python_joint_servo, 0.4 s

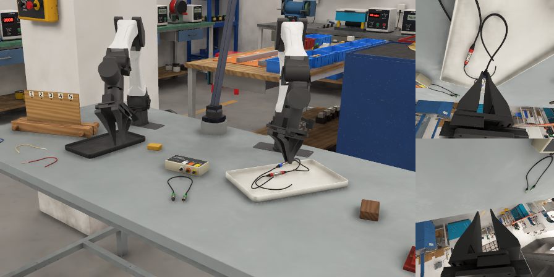R joints 26 21 93 26 85 13, 487 -61 92, 54 36 -76, -32 92 21, 24. L joints -25 -7 123 48 78 -42, 307 408 65, 32 -8 -94, 32 95 3, 9. Camera 1588 839 564, -83 -45 -31, -48 88 1
right.servo_j([0.462, 0.373, 1.621, 0.446, 1.491, 0.233])
right.gripper.move(0.024)
left.servo_j([-0.440, -0.116, 2.150, 0.840, 1.355, -0.740])
left.gripper.move(0.009)

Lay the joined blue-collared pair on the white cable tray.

right.servo_j([0.414, 0.446, 1.504, 0.584, 1.435, 0.327])
right.gripper.move(0.023)
left.servo_j([-0.461, -0.065, 2.262, 0.691, 1.349, -0.741])
left.gripper.move(0.000)
